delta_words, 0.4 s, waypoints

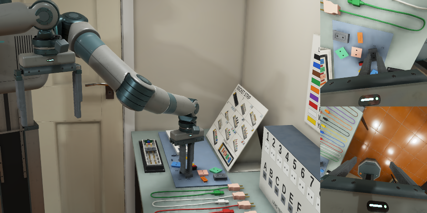R -276 369 1098, 0 100 0, -87 0 -49, 128. L 108 770 1643, 0 100 0, -89 0 -45, 19. Base. Camera 803, 0 30 96, 100 -1 0

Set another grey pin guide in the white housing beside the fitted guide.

R right 0 L left 20 up 32 away 22 ccw 10 close 5 B500500500
